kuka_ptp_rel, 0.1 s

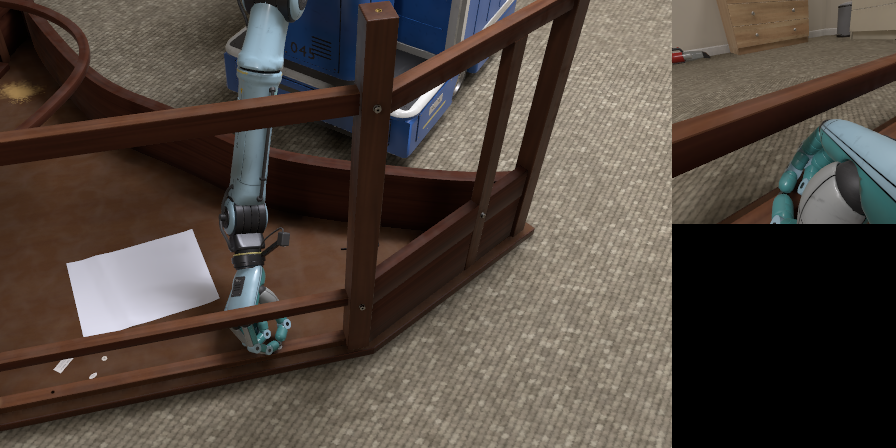R joints -15 105 26 24 -41 -30 75, 973 315 48, 1 64 -77, 100 -2 0, 0, tips 20 44 129, 22 66 131, 7 52 88, -12 48 79, -25 47 71. Camera 1666 824 1287, -60 -34 -72, -51 86 2

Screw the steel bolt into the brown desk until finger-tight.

SET_thumb({thumb_x 0.1, thumb_y 4.4, thumb_z -0.8})
SET_index({index_x 0.1, index_y 0.9, index_z -1.0})
SET_ring({ring_x 0.0, ring_y 0.0, ring_z -1.2})
